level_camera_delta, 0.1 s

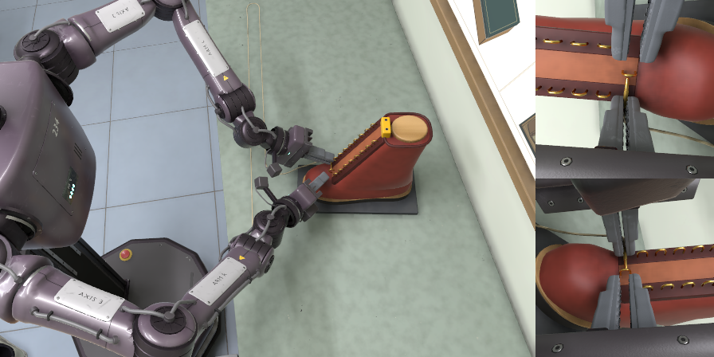R 49 996 583, 59 30 75, 49 -87 -3, 8. L 69 1003 647, 87 48 -7, -48 87 3, 3. Base. Camera 1103, -7 86 51, 100 8 0

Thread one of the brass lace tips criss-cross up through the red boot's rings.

R506503507499501500501 L500500493500500500497 B500500500
